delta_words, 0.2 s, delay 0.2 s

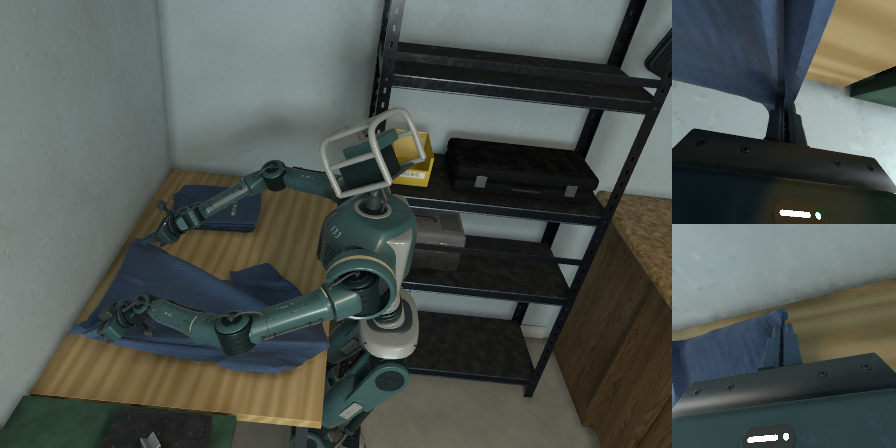R -540 1134 1507, -81 58 5, 6 -1 100, 2. L -565 1133 1074, -82 57 4, -5 0 -100, 3. Base. Camera 2025, 5 55 83, 100 -9 0

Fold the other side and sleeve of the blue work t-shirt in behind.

R left 9 down 39 away 3 tipaway 0 close 2 L left 10 down 39 near 1 tipaway 0 close 1 B500500500
